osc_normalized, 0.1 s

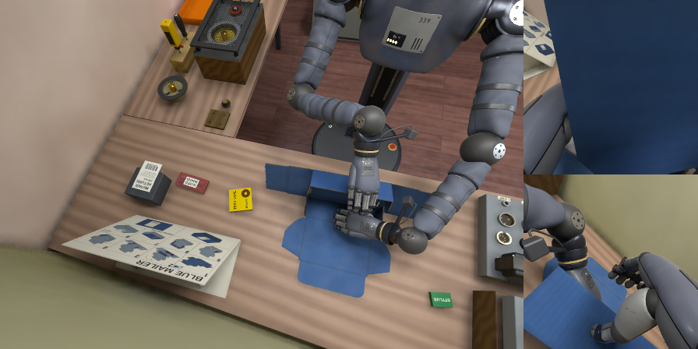R 583 58 187, 18 7 -98, 91 37 20, 71, tips 14 6 125, 21 92 126, 4 91 125, -12 92 122, -28 92 108. L 598 56 21, -28 -29 -92, -24 95 -22, 61, tips 31 -8 124, 21 -84 125, 4 -84 126, -12 -85 122, -28 -86 109. Base. Camera 885 -24 929, -30 -27 -91, -44 89 -11

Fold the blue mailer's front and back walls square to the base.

[0.056, 0.009, 0.000, 0.000, 0.000, 0.000, -0.44, 0.001, -0.014, 0.001, 0.000, 0.000, 0.000, 0.000, 0.000, 0.000, 0.000, 0.000, 0.000, 0.000, 0.000, 0.000, 0.000, 0.000, 0.000, 0.000, 0.000, 0.000, -0.42, -0.014, -0.005, 0.000, 0.000, 0.000, 0.000, 0.000, 0.000, 0.000, 0.000, 0.000, 0.000, 0.000, 0.000, 0.000, 0.000, 0.000, 0.000]
